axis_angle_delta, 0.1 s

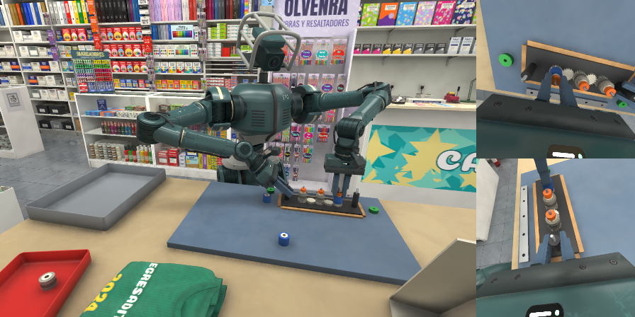R 405 -66 60, 41 66 -63, 85 -53 0, 18. L 489 68 78, 0 1 -100, -53 -85 0, 17. Base. Camera 1043 -482 454, -88 32 -35, 34 94 1

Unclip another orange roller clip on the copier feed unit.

right position: 0.1 0.0 -0.4; rotation: -0.93 0.28 -0.22 0.9; gripper: 0.0
left position: 0.0 -0.1 0.3; rotation: -0.79 0.56 -0.24 0.1; gripper: 0.0
base: 0.0 0.0 0.0
